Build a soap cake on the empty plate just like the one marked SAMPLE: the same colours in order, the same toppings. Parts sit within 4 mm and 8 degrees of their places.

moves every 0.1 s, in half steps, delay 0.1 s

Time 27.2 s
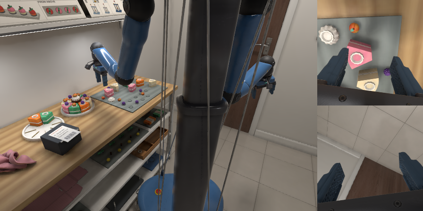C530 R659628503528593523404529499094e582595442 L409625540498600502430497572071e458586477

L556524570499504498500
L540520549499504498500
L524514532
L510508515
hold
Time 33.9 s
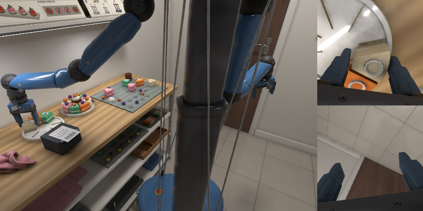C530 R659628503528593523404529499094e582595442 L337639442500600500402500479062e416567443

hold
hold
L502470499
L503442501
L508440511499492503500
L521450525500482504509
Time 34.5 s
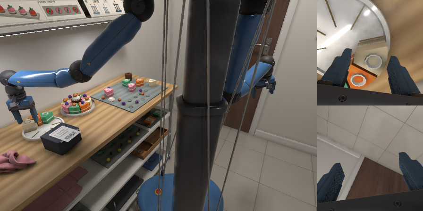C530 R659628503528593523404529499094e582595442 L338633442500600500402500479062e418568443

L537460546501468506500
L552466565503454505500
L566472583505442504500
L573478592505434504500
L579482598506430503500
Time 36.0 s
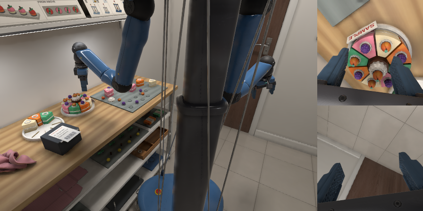C530 R659628503528593523404529499094e582595442 L392617510491599506531509405071e457590463

L578520597500432488500
L568528588499438489500
L558536573497448490500
L542548552496462493500
L527552533497476495500
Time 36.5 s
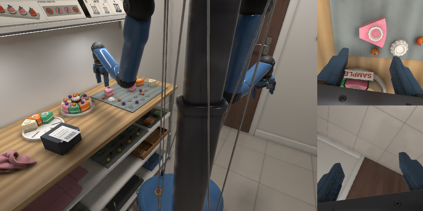C530 R659628503528593523404529499094e582595442 L411624534498600502579503439071e460588473

L513536516498488496500
hold
L501500502
hold
hold
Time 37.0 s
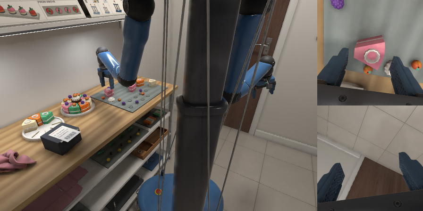C530 R659628503528593523404529499094e582595442 L415631538500600500586500449071e461588475

hold
L498512501
L497526504
L499534503
L500534500500500500475
L500524500
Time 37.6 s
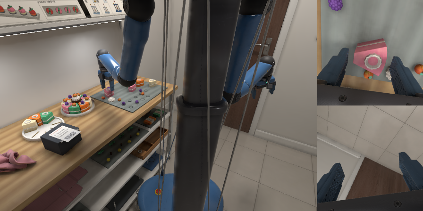C530 R659628503528593523404529499094e582595442 L414636539500600500586500449071e461588475

L500514500
hold
hold
hold
hold
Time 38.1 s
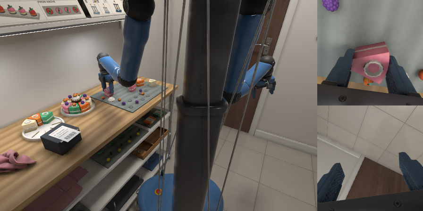C530 R659628503528593523404529499094e582595442 L415640539500600500586500449054e461588474

hold
L500468500
L498438496503500501500
L492426489507504505500
L482428476509512509500
L465432457510520510500
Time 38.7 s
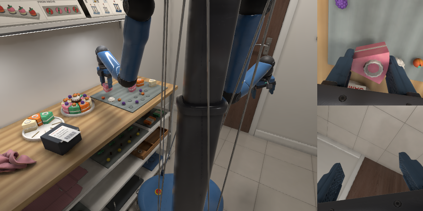C530 R659628503528593523404529499094e582595442 L413627537497600504584504446054e461588474

L448438442508526511500
L434448429505534513500
L426460419500540516500
L425470413497540515500
L426478410494540515500
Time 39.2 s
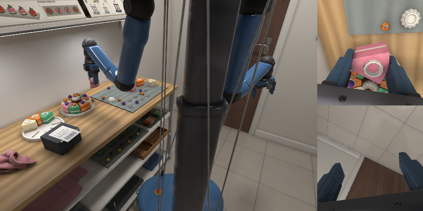C530 R659628503528593523404529499094e582595442 L397613519487598512563517424054e459590466

L429484411491540512500
L431490410489540508500
L431496408487540505500
L431500408486540503500
L433504407485540501500
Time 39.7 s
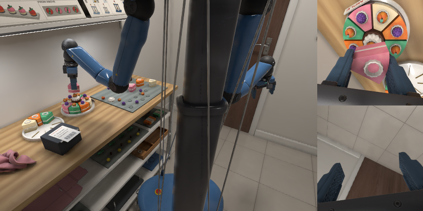C530 R659628503528593523404529499094e582595442 L377610494484598509528513405054e452589459

L437508405487540500500
L437512402487540498500
L439518401486542496500
L443522399487542493500
L444524398491540491500
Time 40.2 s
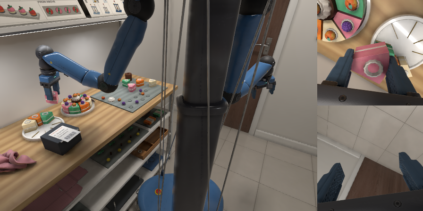C530 R659628503528593523404529499094e582595442 L360614467488599503488501401054e441585453

L446526397493540492500
L449526398493542492500
L456524408496538493500
L466522421497530495500
L477520444497522495500
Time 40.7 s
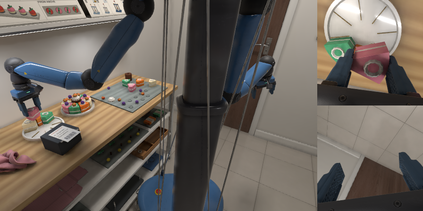C530 R659628503528593523404529499094e582595442 L347621440497600501453499412054e428577443

L485514465500514496500
L493506483499506498500
hold
hold
hold
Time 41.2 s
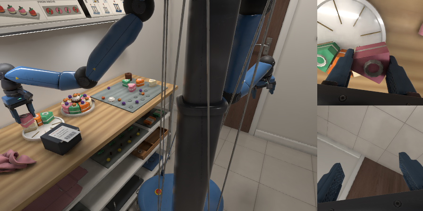C530 R659628503528593523404529499094e582595442 L344624433500600500445500416054e423573439

hold
hold
L500512500
L502528499
L502544499
L502554499500502500500
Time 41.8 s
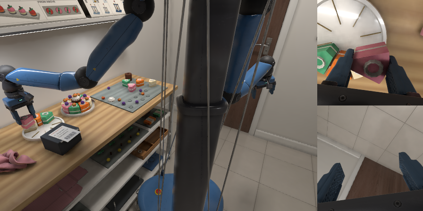C530 R659628503528593523404529499094e582595442 L344627433500600500446500416054e424574439

L500548500
L500536500
L501522502
L501512502500500500510
L501504502500500500508
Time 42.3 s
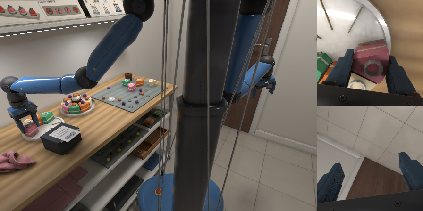C530 R659628503528593523404529499094e582595442 L344639433500600500445500417054e424574439

hold
hold
hold
hold
hold
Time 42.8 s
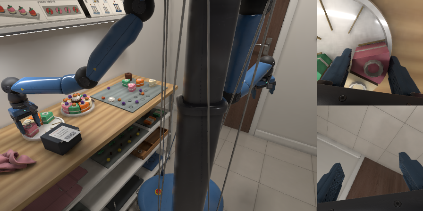C530 R659628503528593523404529499094e582595442 L344639433500600500445500417062e424574439

hold
L502470499
L501440502500498500500
L507438512501494502500
L514450529500490504509
L524460553500484504500
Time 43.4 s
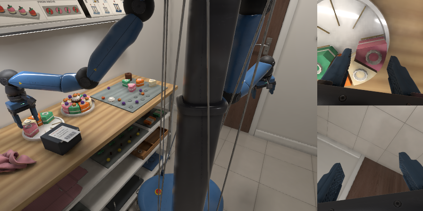C530 R659628503528593523404529499094e582595442 L345629434499600500447500415062e425575440

L533466573501476502500
L544472592501470502500
L549478606504464503500
L552482608504462503500
L555484609504464503500
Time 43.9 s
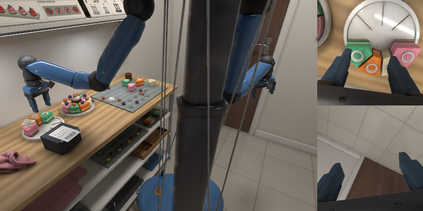C530 R659628503528593523404529499094e582595442 L354620456495600500469499405062e434582448

L557488608505464502500
L558492607507462501500
L560496606506462499500
L559498604506464499500
L561500603506464499500
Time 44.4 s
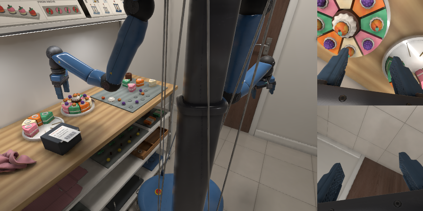C530 R659628503528593523404529499094e582595442 L370617485493600502504503400071e445586458

L564502604505464497500
L565504603504464495500
L565508602504462495500
L566510601504462495500
L566512601504464495500
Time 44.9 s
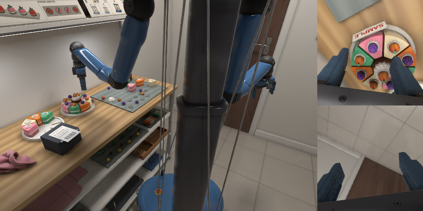C530 R659628503528593523404529499094e582595442 L388618514494600504539506408071e452587467

L568516600503464494500
L572518598502462495500
L573518597502462495500
L573518597500464496500
L572518595500464496500
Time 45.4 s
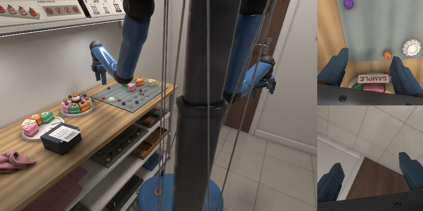C530 R659628503528593523404529499094e582595442 L407623541497600503569504428071e456585478

L574520594501462497500
L576520593501462497500
L577518590500464496500
L569514581499468498500
L560514568499472498500
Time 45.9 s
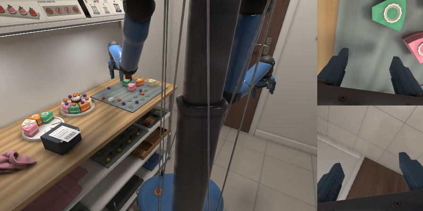C530 R659628503528593523404529499094e582595442 L428628567499600501590501456071e461578494

L542512548499480498500
L525508530500488500500
L512504514502494499500
hold
hold
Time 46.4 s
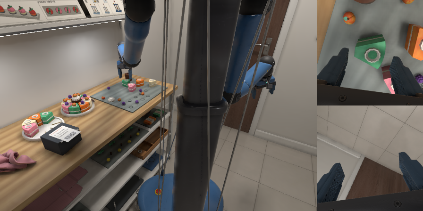C530 R659628503528593523404529499094e582595442 L439631579500600500596500472071e464572503

L499512503500500500500
L499528507
L500534504
L500534500500500500475
L500524500
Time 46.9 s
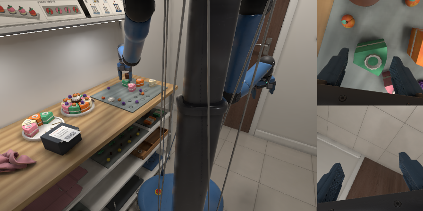C530 R659628503528593523404529499094e582595442 L439636580500600500596500472071e463570504

L500512500
L500504500
hold
hold
hold
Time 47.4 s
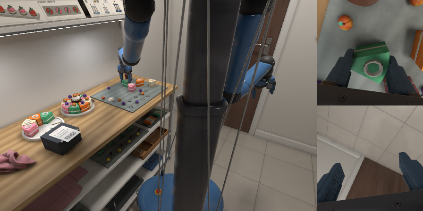C530 R659628503528593523404529499094e582595442 L439640580500600500596500472054e463570505

hold
L500488500
L499476498
L492468486505502502500
L485464467509506504500
L471462443509512504500
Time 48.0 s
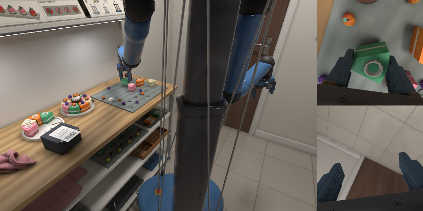C530 R659628503528593523404529499094e582595442 L438635578499600503596502471054e464572502

L460462422507516505500
L447464403507518505500
L441464391507522508500
L438464386505524509500
L438462386504522511500
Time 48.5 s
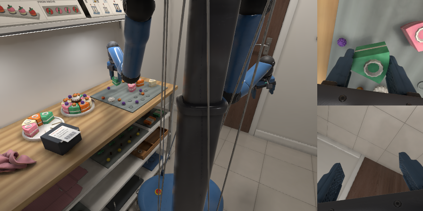C530 R659628503528593523404529499094e582595442 L425624553494599512589510455054e464586481

L438464386502522512500
L438466386500524513500
L438466386499522514500
L439468388496522514500
L439472388494522515500
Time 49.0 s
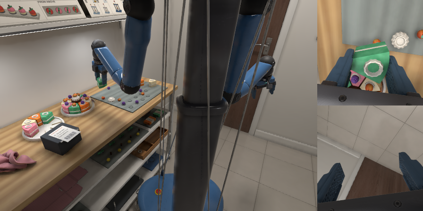C530 R659628503528593523404529499094e582595442 L408614522486598516575521438054e466592462

L439476388493522515500
L436482387490522515500
L437488389488522511500
L437494389486522508500
L434498388485520506500
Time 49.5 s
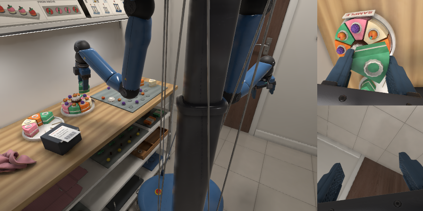C530 R659628503528593523404529499094e582595442 L391609492477597513557524422054e466594453

L432504389483520502500
L433510391482522496500
L432518389484522491500
L432526387487522489500
L430530388488524486500
